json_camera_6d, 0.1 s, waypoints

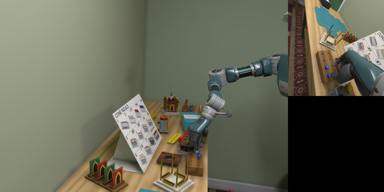R 259 236 1246, -3 97 24, -83 11 -55, 10, tips 15 29 124, 15 65 125, 6 43 73, -10 40 64, -21 40 58. Base. Camera 617, 3 -97 -24
{"arm": {"position": [0.259, 0.236, 1.246], "rotation": [0.557, 0.217, -0.802, -0.830, 0.106, -0.547], "gripper": 0.010, "thumb": [0.015, 0.029, 0.124], "index": [0.015, 0.065, 0.125], "middle": [0.006, 0.043, 0.073], "ring": [-0.010, 0.040, 0.064], "little": [-0.021, 0.040, 0.058]}, "base": [0.000, 0.000, 0.000]}

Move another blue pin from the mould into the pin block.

{"arm": {"position": [0.259, 0.205, 1.331], "rotation": [0.556, 0.217, -0.802, -0.830, 0.110, -0.546], "gripper": 0.010, "thumb": [0.015, 0.028, 0.124], "index": [0.016, 0.064, 0.125], "middle": [0.006, 0.044, 0.075], "ring": [-0.010, 0.040, 0.065], "little": [-0.021, 0.039, 0.059]}, "base": [0.000, 0.000, 0.000]}
